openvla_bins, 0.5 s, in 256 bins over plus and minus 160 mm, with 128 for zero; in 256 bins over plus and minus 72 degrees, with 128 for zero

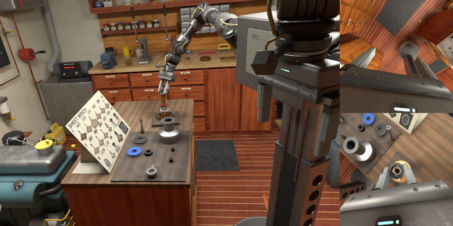R -45 -133 1556, -30 95 3, -73 -25 64, 37. L 196 28 420, 9 89 44, -39 -38 84, 110. Base. Camera 771, -9 -89 -44

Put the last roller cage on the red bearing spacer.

130 154 141 128 128 128 68 128 128 128 128 128 128 255 128 128 128
